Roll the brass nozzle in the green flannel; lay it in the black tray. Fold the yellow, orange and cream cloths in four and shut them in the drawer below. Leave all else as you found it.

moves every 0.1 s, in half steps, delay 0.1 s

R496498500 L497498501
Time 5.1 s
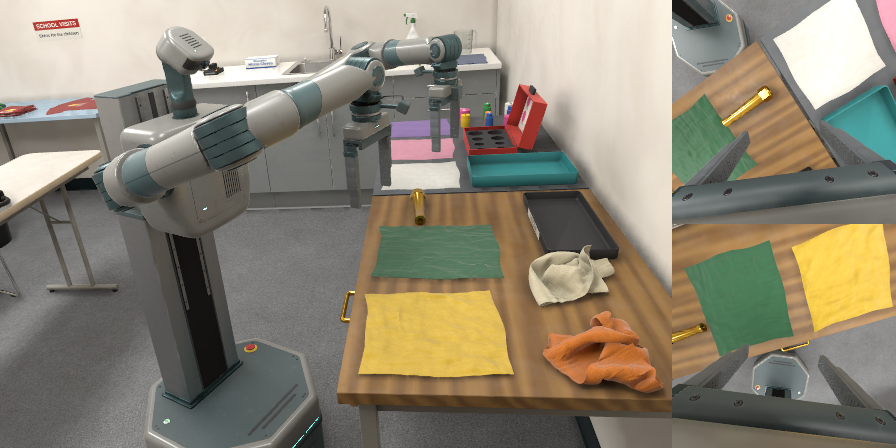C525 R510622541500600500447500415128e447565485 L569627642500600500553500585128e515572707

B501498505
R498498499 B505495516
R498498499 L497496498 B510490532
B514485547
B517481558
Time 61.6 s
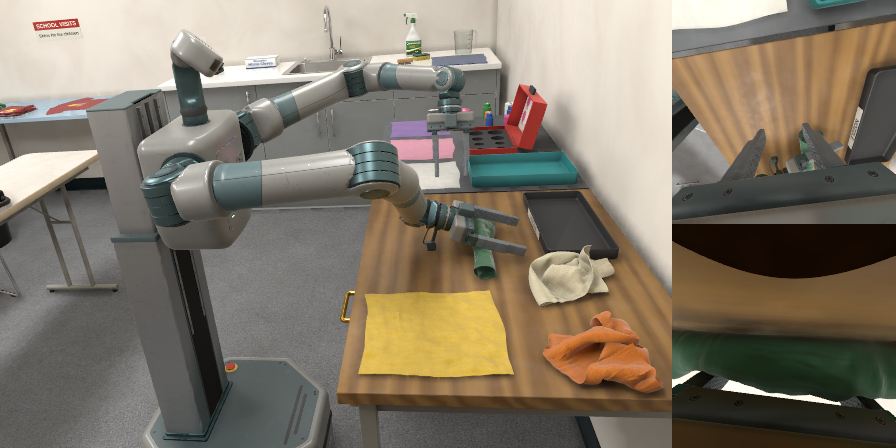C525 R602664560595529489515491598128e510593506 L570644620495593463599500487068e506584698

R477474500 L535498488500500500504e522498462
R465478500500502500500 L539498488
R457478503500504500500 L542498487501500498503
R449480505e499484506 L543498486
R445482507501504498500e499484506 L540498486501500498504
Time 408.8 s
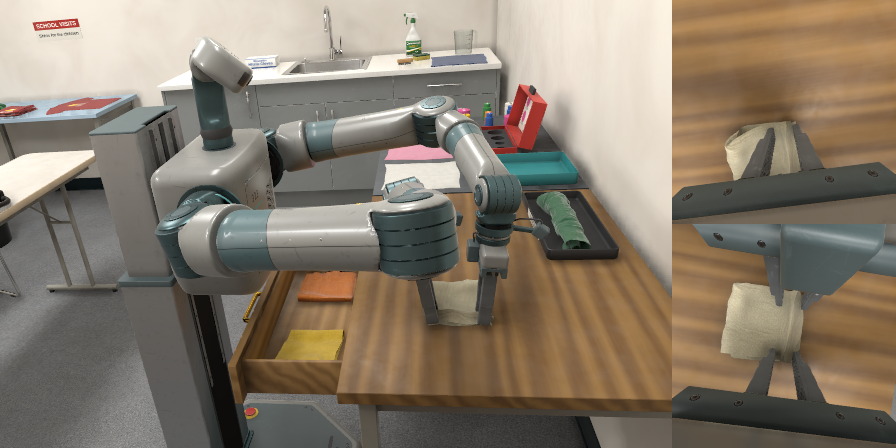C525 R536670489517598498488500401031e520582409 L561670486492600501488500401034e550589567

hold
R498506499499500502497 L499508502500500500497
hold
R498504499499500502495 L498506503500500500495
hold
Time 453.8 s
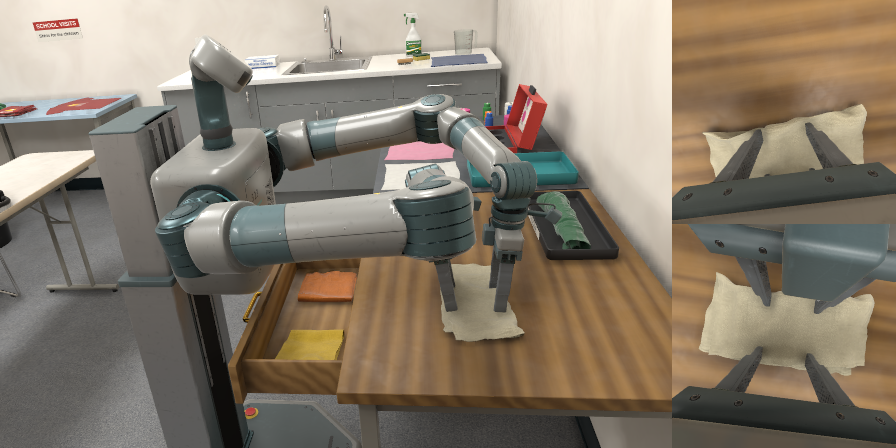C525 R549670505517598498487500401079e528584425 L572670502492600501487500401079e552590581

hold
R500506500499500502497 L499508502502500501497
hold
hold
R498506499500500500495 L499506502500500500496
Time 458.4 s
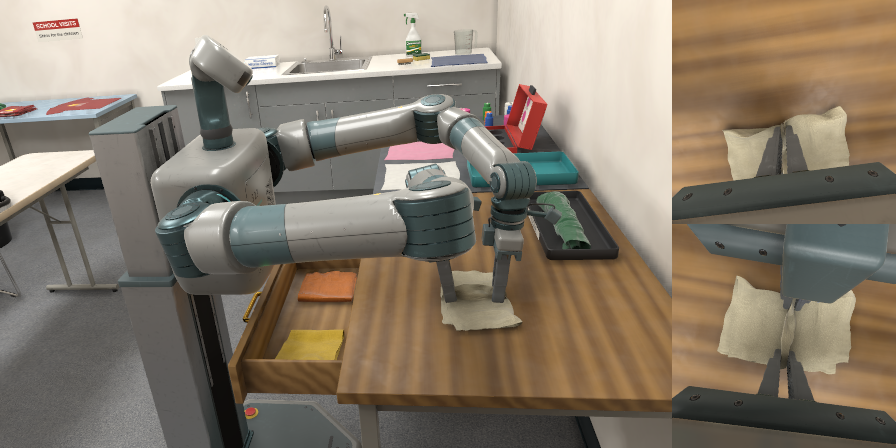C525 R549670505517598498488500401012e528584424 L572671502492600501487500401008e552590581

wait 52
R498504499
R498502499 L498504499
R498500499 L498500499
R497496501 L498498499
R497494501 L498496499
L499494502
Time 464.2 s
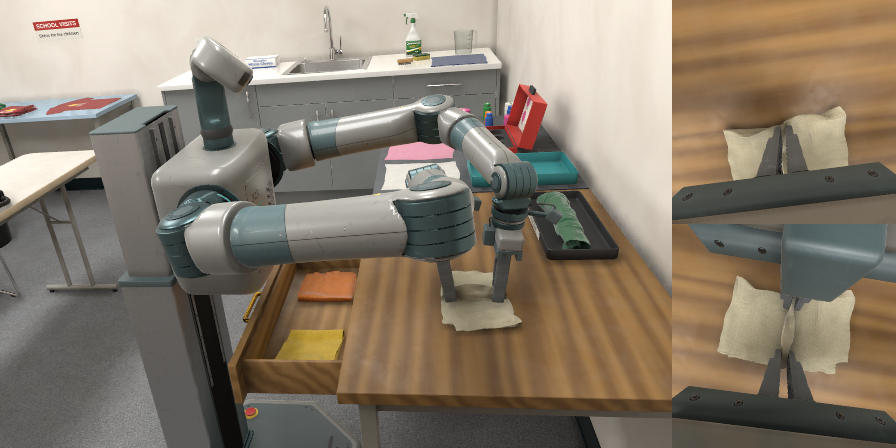C525 R549670505517599498487500401011e528584424 L572670502491600501487500401008e552591581

L499494502
R499496502 L499496502500500500495
R500494500 L497494501
R500492500 L497492501
R498486499 L497486501
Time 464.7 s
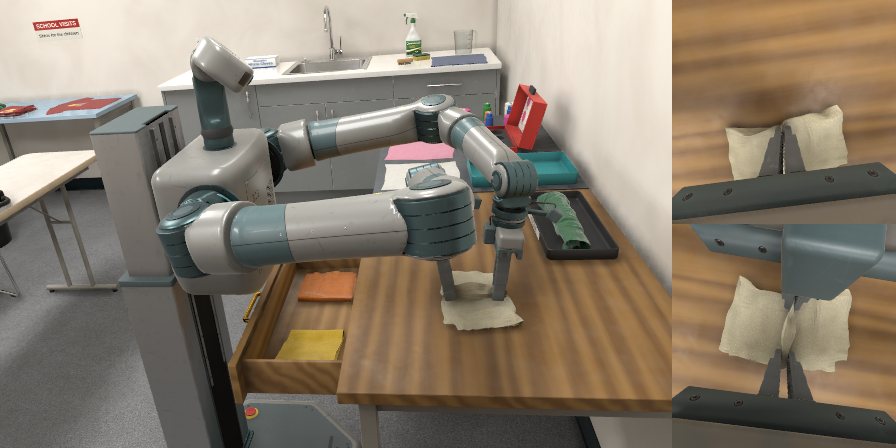C525 R549669505517599498488500401011e528583424 L572669502491600501487500401004e552590581

R497480501 L497480501
R497474501 L497474501
R497472501 L497472501
R497470501 L499470502
R497468501 L500468500e497480494
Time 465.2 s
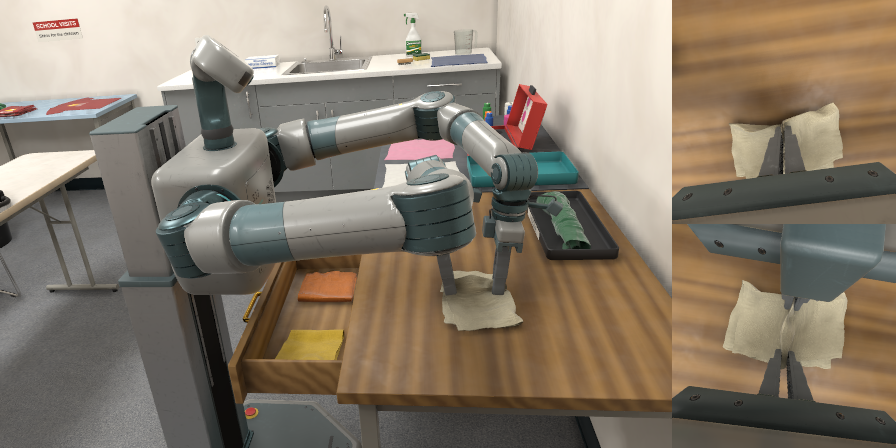C525 R549664505517598498488500401011e527580424 L572665502491600501487500401004e551587581

R497462501 L498462499
R499458502 L498456499
R499450502 L497448501
R499442502 L497442501
R497436501 L499436502
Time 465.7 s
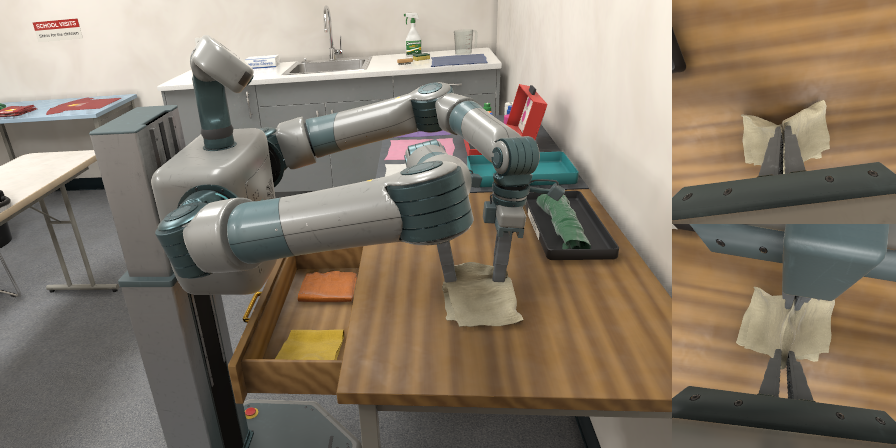C525 R549656505517598498487501401011e526576424 L572657502491600501487500401004e551583581

R497432501e487460502 L497432501
R498432499 L497432501
R497434501 L497434501e491466492
R497440501 L497442501e491468492
R497448501 L497448501
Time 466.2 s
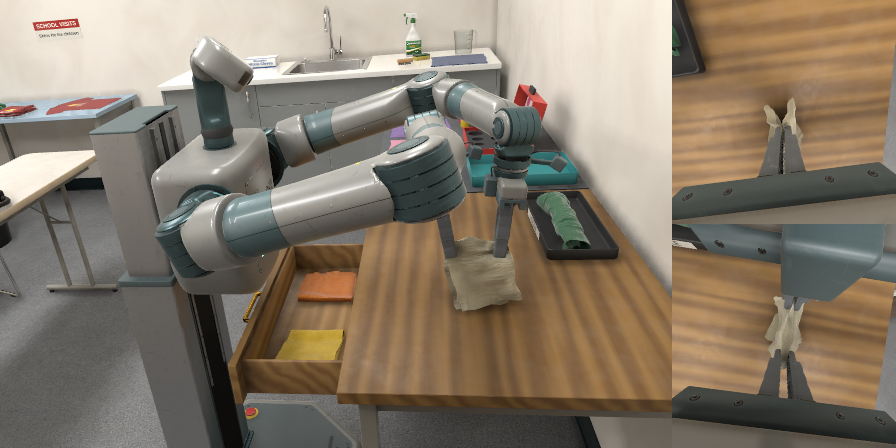C525 R549640505517598498488500401011e522566423 L572641502491600501487500401004e548573581

R497460501 L499460502
R499474502 L499472502
R499486502 L499484502
hold
hold
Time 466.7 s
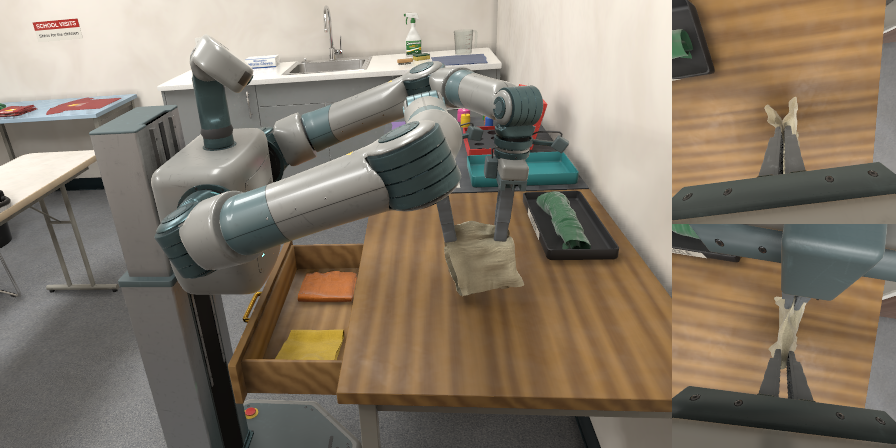C525 R549634505517599498488500401011e521563423 L573634502491600501487500401004e547571580

hold
hold
hold
hold
hold
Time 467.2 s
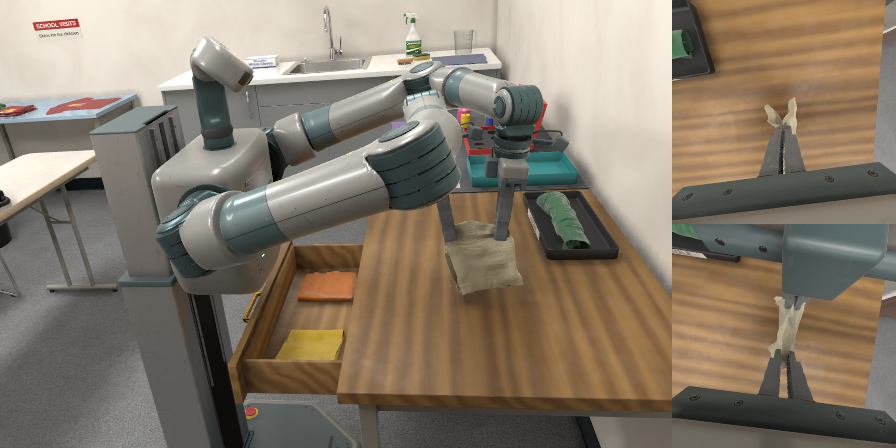C525 R549634505517599498488500401011e521563423 L573634502491600501487500401004e547571580

hold
hold
hold
hold
hold
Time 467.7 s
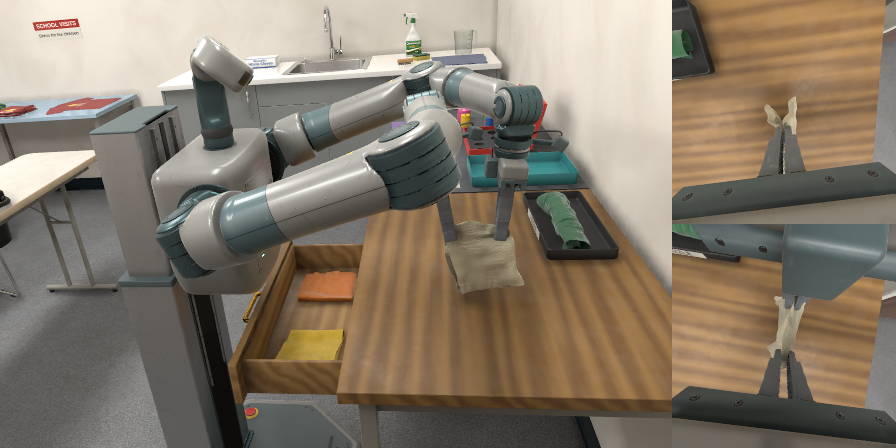C525 R549634505517599498488500401011e521563423 L573634502491600501487500401004e547571580

hold
hold
hold
L498498499
hold
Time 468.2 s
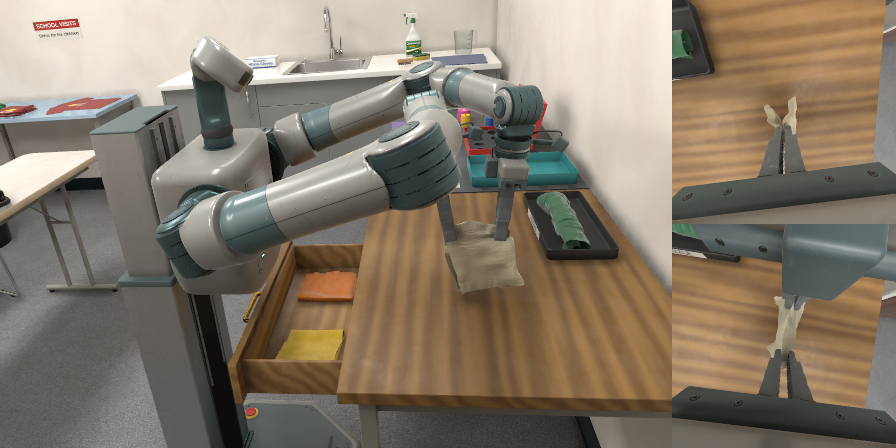C525 R549634505517599498488500401011e521563423 L573634502491600501487500401004e547571580

hold
hold
hold
hold
hold
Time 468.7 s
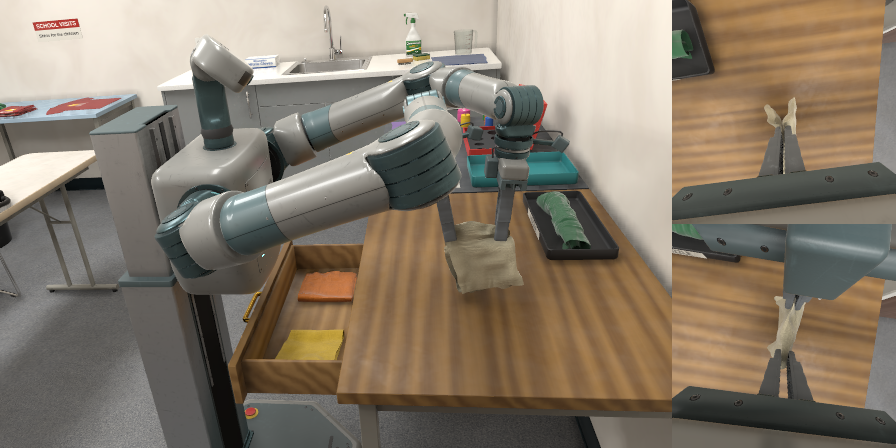C525 R549634505517599498488500401011e521563423 L573634502491600501487500401004e547571580

hold
hold
hold
R498494499499500497500 L499494502
R500490500499500495500 L499488502
R500482500498500492500 L497478501
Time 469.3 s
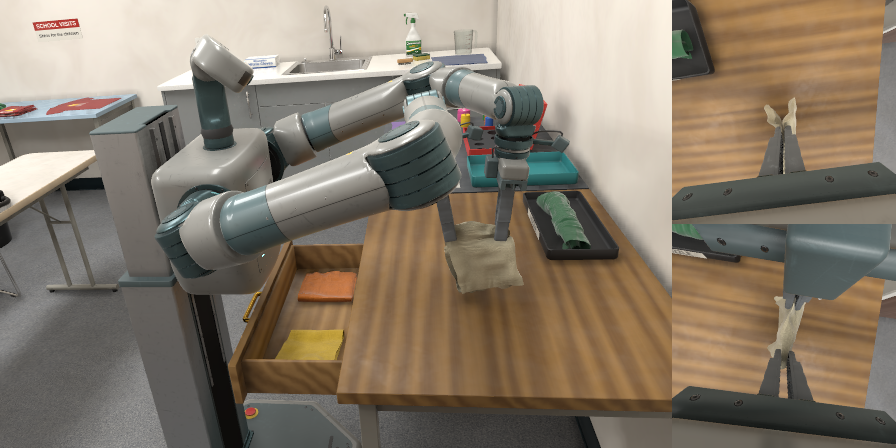C525 R549633505517598498488500401011e521563423 L573634502491600501487500401004e547571580

R500478500497500489500 L497470501
R500474500498500487500 L497464501
R500476500498500487500 L497464501
R500480500499500490500 L497470501
R500484500498500492510 L497478501
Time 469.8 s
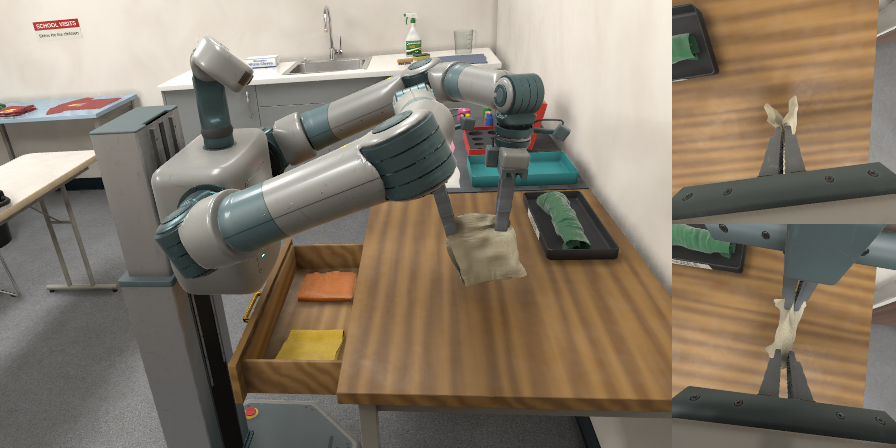C525 R549629505525597497488500401011e519559424 L573628502491600501487500401004e547568580

hold
R499494502
R499500502499500497500
R499502502499500495513
R500504500499500490500
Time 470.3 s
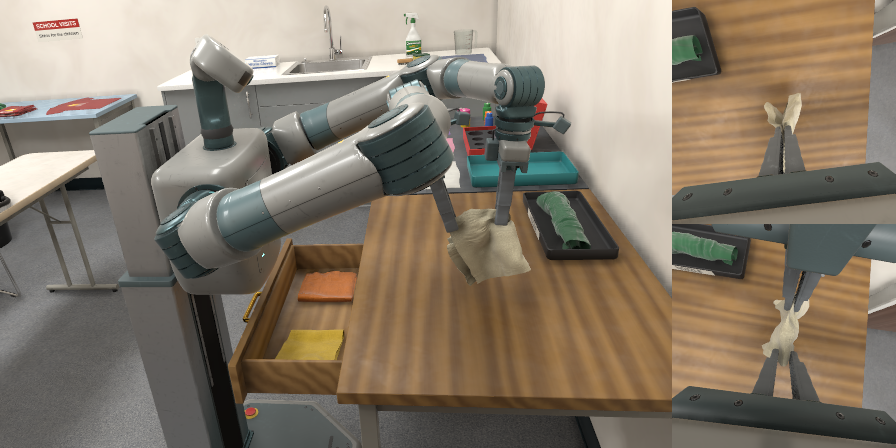C525 R550627505530595496487500401032e519557424 L573625502491600501487500401004e546567579

R500506500500500488511
R502506501499500490500
R500506500498500492500
hold
hold
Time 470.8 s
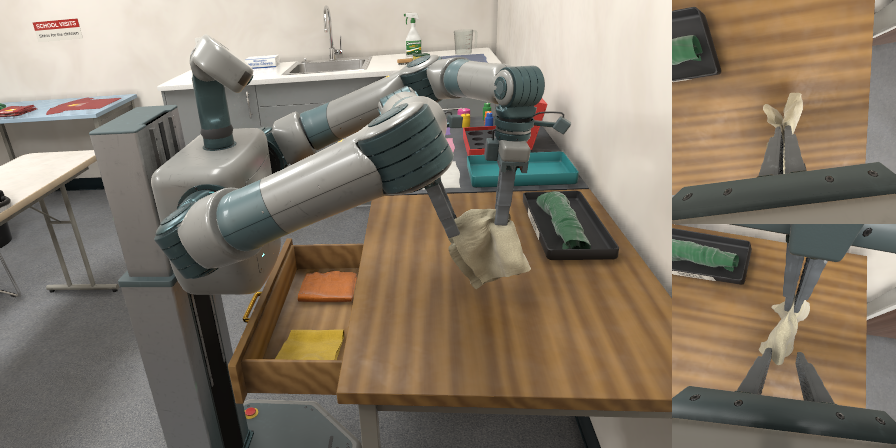C525 R550629505536593495488500401044e519557424 L573625502491600501487500401004e546567579

hold
hold
hold
hold
hold
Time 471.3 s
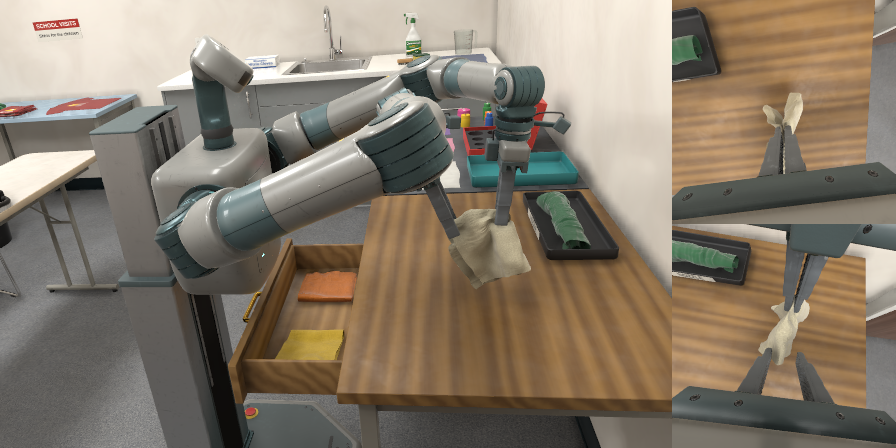C525 R550629505537593495487500401044e519557425 L573626502491600501487500401004e546567579

hold
hold
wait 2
R500498504500500496520
R501498505499500490540
R504498509497500485500e499488513
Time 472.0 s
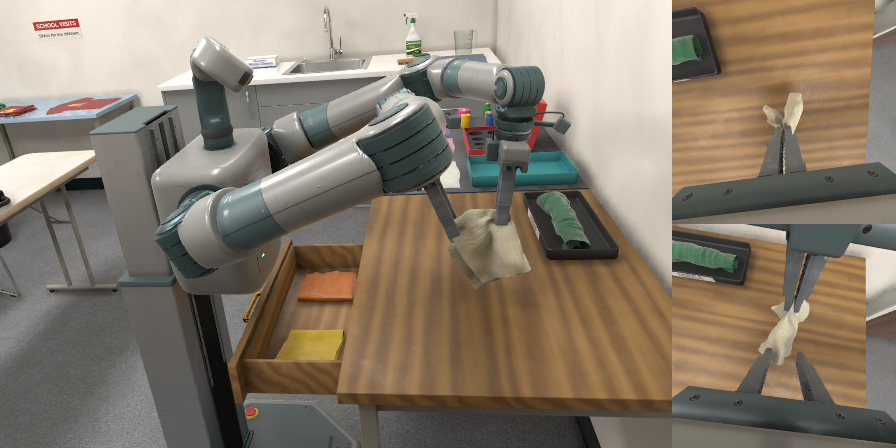C525 R550629505538592495487500401073e519557425 L573626502491600501487500401004e546567579

R505498507497500482500
R510502506498500480503
R514506504498500480505
R521516500498500480500
R526522499496500479503
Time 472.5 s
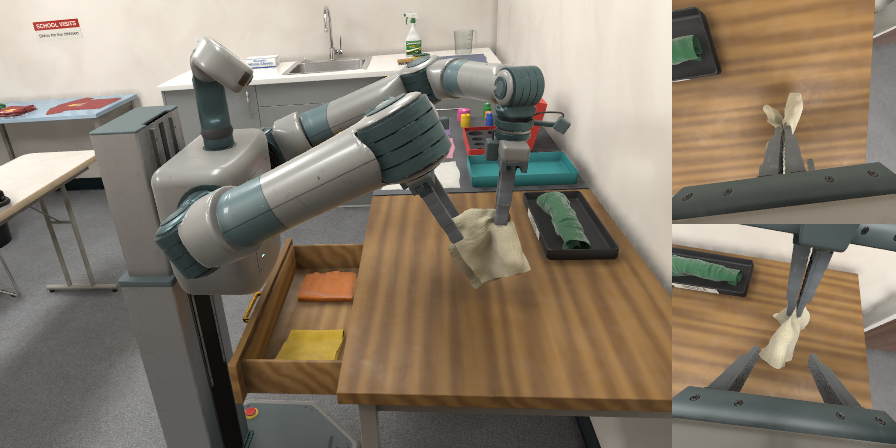C525 R553630506551586493487500401089e519555428 L573625502491600501487500401004e546567579

R529526498496500479500
R529524498498500480500
R523520497499500486500
R515514497499500490500
R507508500
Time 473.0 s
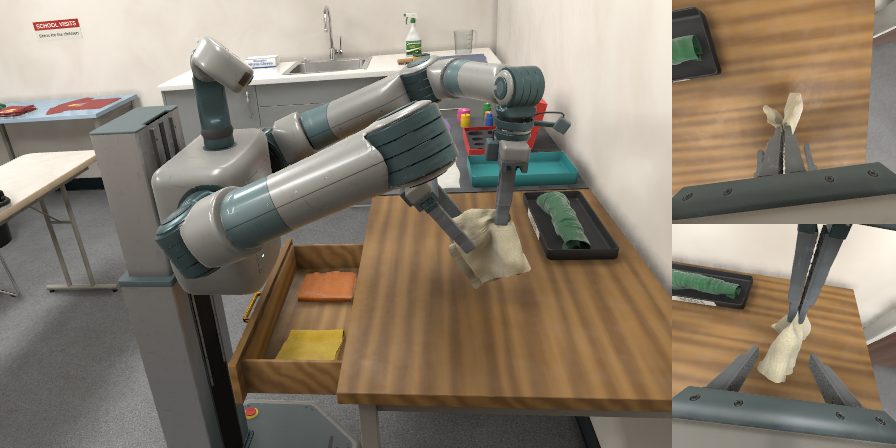C525 R559636506562578492487500401092e522559430 L573626502491600501487500401004e546567579

R502502501499500497503
hold
hold
hold
hold
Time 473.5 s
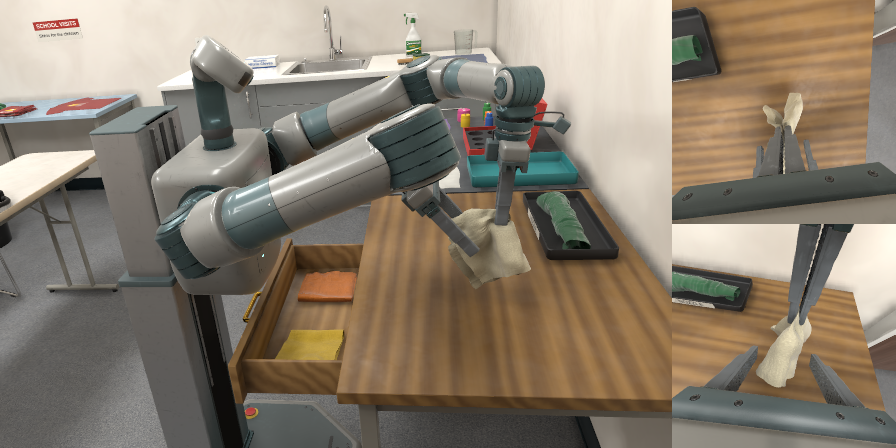C525 R560636506563577492487500401095e522559431 L573626502491600501487500401004e546567579

hold
R497498501500500500489
hold
hold
hold
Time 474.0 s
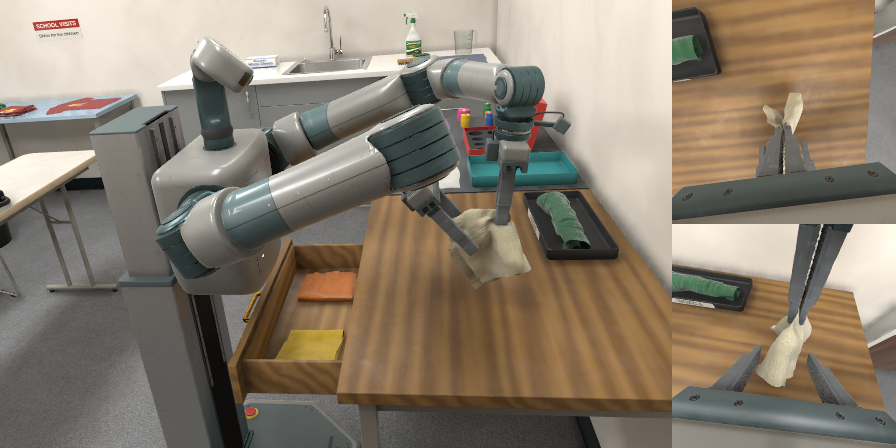C525 R560636506563577492487500401084e522559431 L573626502491600501487500401004e546567579

R499498502500500500490
hold
R496496502500500500490
hold
R496494502500500500490
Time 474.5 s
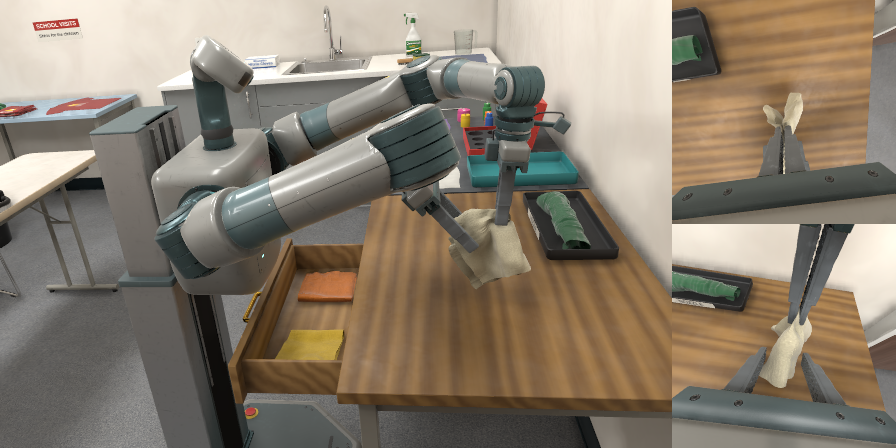C525 R560636506563577492487500401065e522559431 L573626502491600501487500401004e546567579

hold
R496496502501500498490
hold
hold
hold
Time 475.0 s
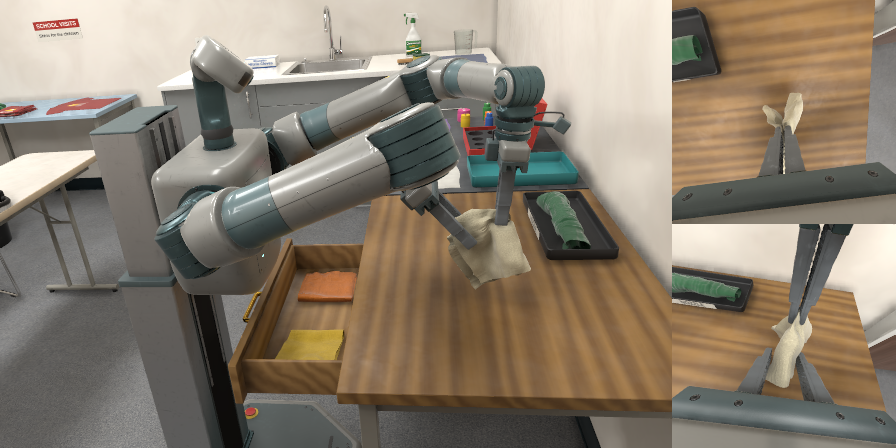C525 R559636506564577492487500401045e522559431 L573626502491600501487500401004e546567579

R499498502498500499495
hold
R500498500
R498498499
hold
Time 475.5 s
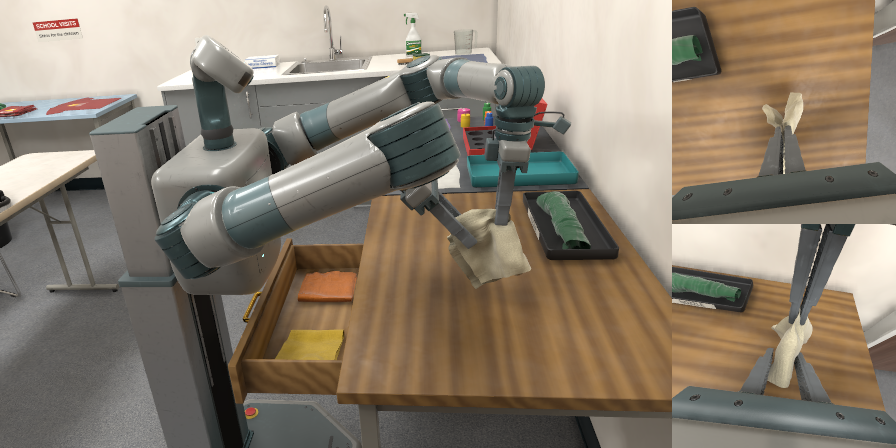C525 R560636506564576491487500401040e522559432 L573626502491600501487500401004e546567579

hold
hold
hold
hold
hold
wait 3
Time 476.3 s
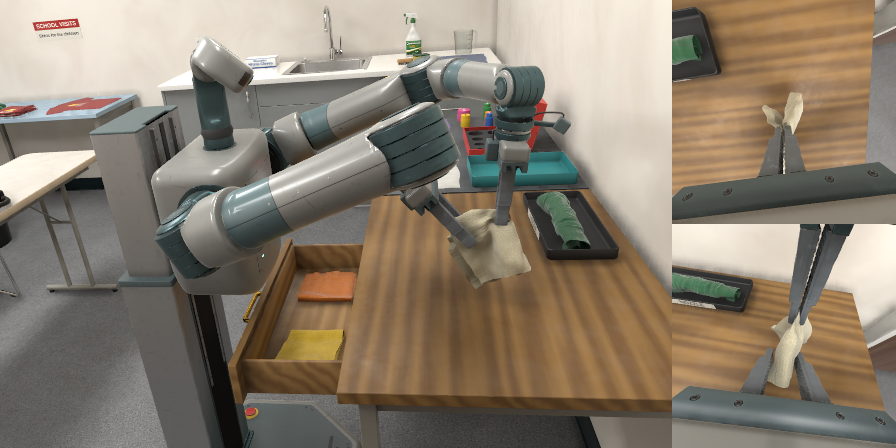C525 R560636506564576492487500401040e522559431 L573626502491600501487500401004e546567579

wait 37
R497498501500500500494
R498500499
R500500500500500500492
R501502498
R501500498500500500495
